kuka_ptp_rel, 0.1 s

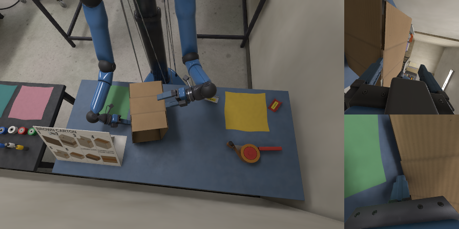R joints 18 20 64 47 -98 -15, 538 -192 23, 2 75 -66, 2 66 75, 0. L joints 9 22 99 79 -105 28, 540 73 308, 2 -96 -29, 0 -29 96, 94. Torso joints 701. Base. Camera 894 133 1067, -35 -3 -94, 7 100 -6

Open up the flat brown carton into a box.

R: PTP_REL {A1 0.26, A2 0.25, A3 -0.44, A4 0.29, A5 -0.10, A6 0.01}
R: GRIP(0.4)
L: PTP_REL {A1 0.46, A2 -0.27, A3 -0.41, A4 0.80, A5 0.28, A6 -0.42}
L: GRIP(94.0)
